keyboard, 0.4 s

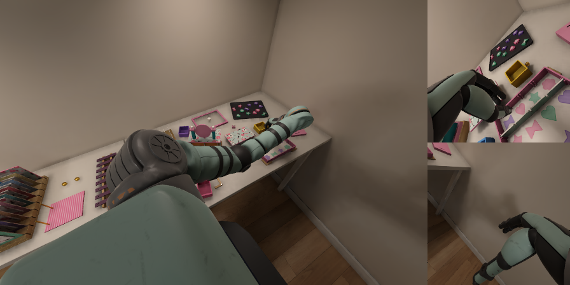R 420 400 -29, 0 100 0, 82 0 58, 81, tips 13 -10 103, 18 89 104, 3 90 105. L 266 533 520, -2 100 4, 45 5 -89, 13, tips 13 -27 104, 17 -52 105, 3 -52 105. Base. Head 55 47. Camera 636, -4 75 65, 100 5 0

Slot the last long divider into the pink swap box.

L> a17 r79 w6 k2 e3 l1
